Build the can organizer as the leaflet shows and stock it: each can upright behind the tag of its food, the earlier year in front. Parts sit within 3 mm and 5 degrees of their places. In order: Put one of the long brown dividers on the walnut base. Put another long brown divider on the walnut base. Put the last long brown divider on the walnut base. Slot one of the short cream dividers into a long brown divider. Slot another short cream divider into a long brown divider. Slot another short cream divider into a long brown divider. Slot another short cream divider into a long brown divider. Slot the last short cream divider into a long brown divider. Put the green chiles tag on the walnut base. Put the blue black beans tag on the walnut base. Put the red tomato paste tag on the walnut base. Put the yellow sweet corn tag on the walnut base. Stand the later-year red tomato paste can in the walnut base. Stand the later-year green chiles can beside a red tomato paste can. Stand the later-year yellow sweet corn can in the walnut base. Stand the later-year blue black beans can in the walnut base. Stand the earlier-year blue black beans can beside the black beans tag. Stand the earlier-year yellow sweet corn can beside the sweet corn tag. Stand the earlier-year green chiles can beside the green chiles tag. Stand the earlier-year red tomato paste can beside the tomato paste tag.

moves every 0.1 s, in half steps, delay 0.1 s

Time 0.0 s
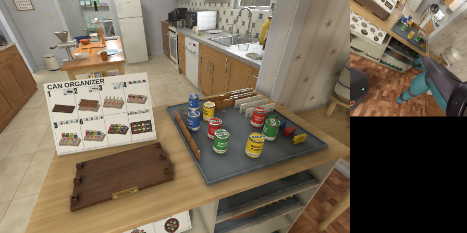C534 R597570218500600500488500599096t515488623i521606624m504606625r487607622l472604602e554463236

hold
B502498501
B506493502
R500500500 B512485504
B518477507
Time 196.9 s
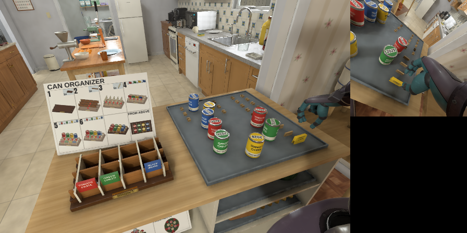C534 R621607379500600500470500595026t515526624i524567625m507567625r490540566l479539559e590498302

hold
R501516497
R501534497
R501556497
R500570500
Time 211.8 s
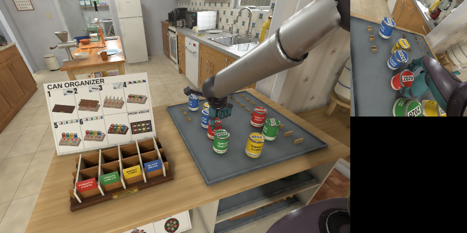C534 R537613393500600500547500588050t515512624i524577625m506576626r490540566l479539559e564505310

R502496499t501515498i499493499m500494498l501501497
R502486499t501515498i499491499m500491498r500500497l501501497
R504474499r500500497
R504456499l500500498
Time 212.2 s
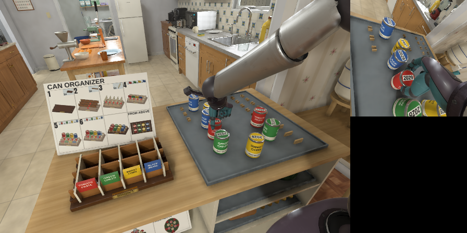C534 R537613393500600500547500588047t515514624i524577626m506576625r490540562l479540555e564504310

R504442499r500500497l500500498
R502436499
R502440499t501516498r500501497l500501498
R502456499
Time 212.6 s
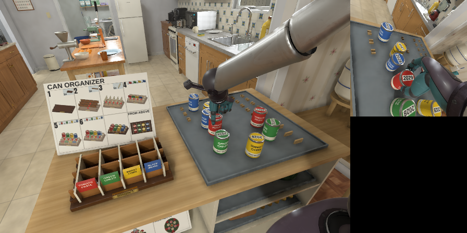C534 R537605393500600500547500588047t515514624i524576626m506576625r490540559l479540553e568502306

hold
Rr500501499l500501499
hold
hold
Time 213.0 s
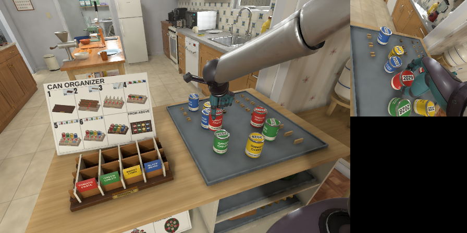C534 R537601393500600500547500588047t515514624i524576626m506576625r490542557l478542551e569502305

R487480492r499501499
R468462486
R434452474501496502500
R406454464501490502500
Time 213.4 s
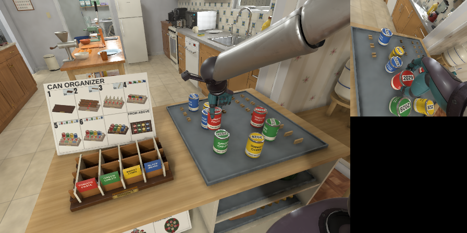C534 R533597392500600500547500588047t515514624i524576626m506576625r490542556l478542551e569501304

R377466453500480500500
R358478447500470500500
R345486442500464500500
R343492441499460503500
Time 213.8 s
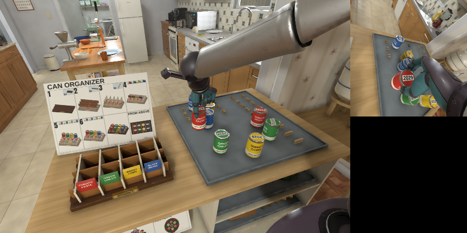C534 R513593385500600500535500594047t515514624i524576626m506576625r490542556l478542551e565502304

R340496440499458503500
R340498440499458503500
R340498438501456502500
R340498438501456502500
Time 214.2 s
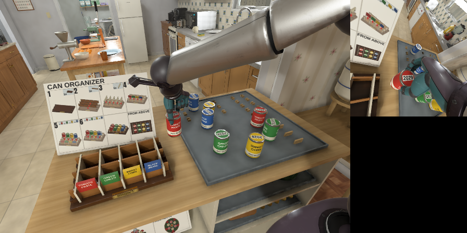C534 R488593376500600500514500599047t515514624i524576626m506576625r490542556l478542551e557505305

R340496440501458502500e437536519
R340496440501458502500
R340498440499458503500
R340498440499458503500
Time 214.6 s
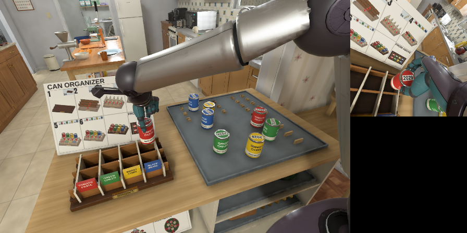C534 R463593367500600500491500600047t515514624i524576626m506576625r490542556l478542551e547511308

R342498439499458503500
R347498442501460504500
R359500446501464504500
R371502450501470502500
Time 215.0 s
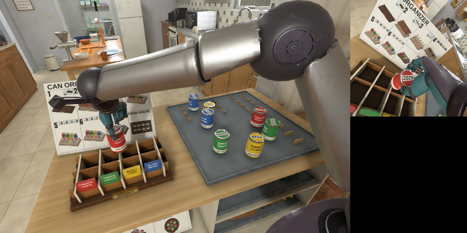C534 R439593358499600499470501595047t515514624i524576626m506576625r490542556l478542551e535521310

R391504459501478502500
R408508466
R432514472501492502500
R453516480
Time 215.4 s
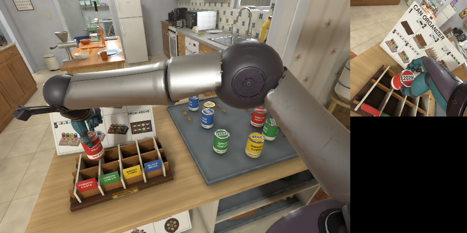C534 R423594353499600499461500592047t515514624i524576626m506576625r490542556l478542551e524531309

R475514487
hold
hold
Rt502516498m500493499r500501500
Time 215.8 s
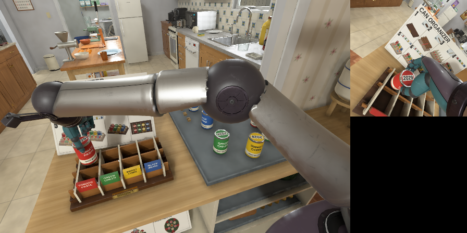C534 R420596351499600499461500592047t515514624i524576626m506576625r490542556l478542551e521535309

hold
hold
R502502499
R502506499
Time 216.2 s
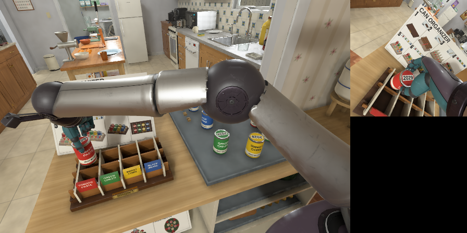C534 R420597351499600499460500592047t516514624i524576626m506576626r490543556l478542551e521535309

R502512499
R502516499
R504530499
R504542499
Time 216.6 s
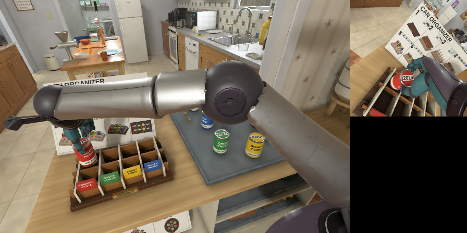C534 R420599351498600499461500592047t516514624i524577626m506576626r490543556l478542551e521536309

R504554499
R502554499e491518510
R504548499
R504536499
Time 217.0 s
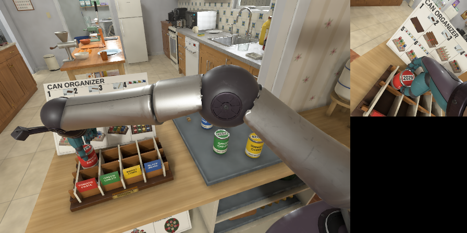C534 R420608352499600499460500592047t516514624i524577626m506576626r490543556l478542551e520538310

R504522499
hold
hold
hold
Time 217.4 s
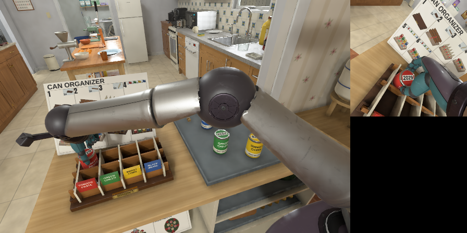C534 R420611351498600499460500592048t516514624i524577626m506576626r490543556l478542551e519538310

R504500499t500508499i499495499m500497499
Rt499500500i499500500m500499500
Rt500498500i500502500m500502500
Rt500496500i500504500m500504500
Rt500493500i500509500m500510500r500499502l500499501
Rm500508500r500500504l500500503
Rt499499500i500504500m500504500r500499504l500499503
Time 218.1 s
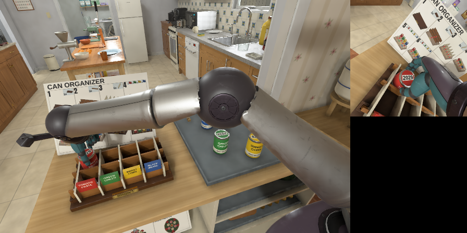C534 R420611352499600499461500592060t516508625i524583626m506583626r490542557l478541552e519538310

Rl501498506
R504486499r500497504
R506468498r500498504l500500503
R522448503t500497500i500503500m500504500r500499504l500500502
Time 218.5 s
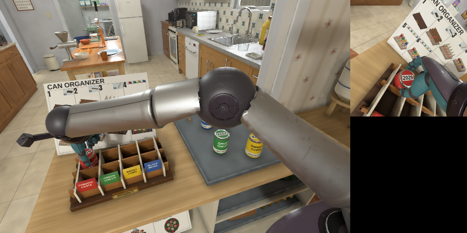C534 R420610352499600499460500592062t515508624i524586626m506585626r490540562l478539558e520538310

R551438508501502502500
R592442517500504500500r500500502
R629456526500508500500
R656472530500510500500
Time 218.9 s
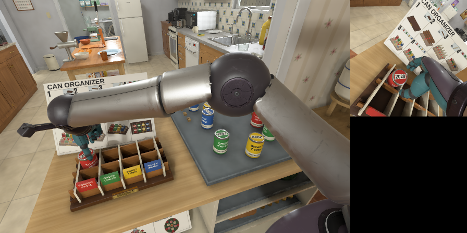C534 R427602353498600500461500592068t515505624i524588626m506589626r490540566l478539559e528527310

R671486533500514500500
R678494535500516500500
R680498534499516498500e609426484
R680498534499516498500
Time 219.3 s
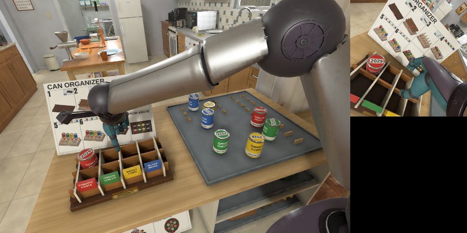C534 R452600358497600500468499595068t515505624i524588626m506589626r490540566l478539559e545512307

R680498534499516498500
R680498534499516498500
R680498534499516498500
R678500535499518498500
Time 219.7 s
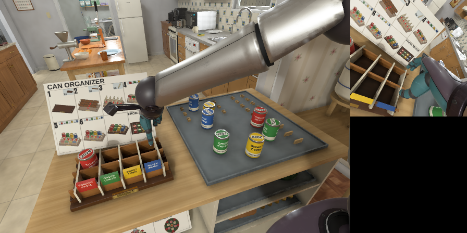C534 R479600364498600500476500597068t515505624i524588626m506589626r490540566l478539559e561503303

R678500535499518498500
R678500535499518498500
R680498534499516498500
R680498534499516498500
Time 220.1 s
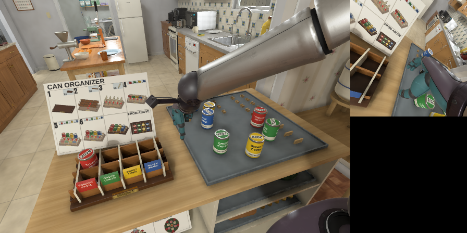C534 R506600370498600500485500599068t515505624i524588626m506589626r490540566l478539559e574499297

R678498535499516498500
R678498535499516498500
R678498535502516499500
R678498535502516499500
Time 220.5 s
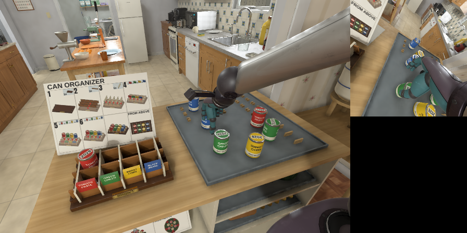C534 R533600375499600499493500600068t515505624i524588626m506589626r490540566l478539559e584497290

R680500532502516499500
R678500533499516498500
R676500534499516498500
R668498534499516498500
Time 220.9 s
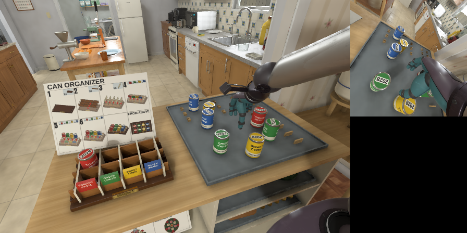C534 R560600381499600500501500600068t515505624i524588626m506589626r490540566l478539559e588496286

R658500531501514497500
R640502527502512499500
R620506523
R595512519
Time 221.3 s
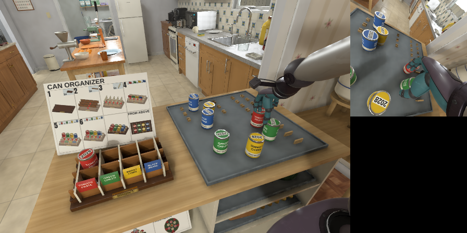C534 R583600386499600500509500600068t515505624i524588626m506589626r490540566l478539559e588496287

R568518513
R545520508
hold
hold
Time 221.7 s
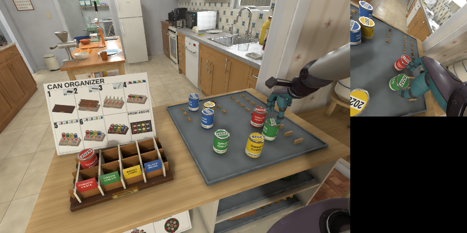C534 R594603388499600500510500600068t515505624i524588626m506589626r490540566l478539559e588497291

hold
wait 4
R499500498
hold
hold
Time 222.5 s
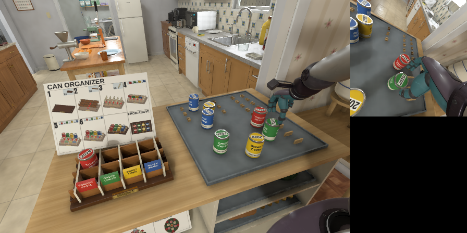C534 R595603388500600500510500600068t515505624i524588626m506589626r490540566l478539559e588497292

R499500498
hold
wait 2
R502514499
R502530499
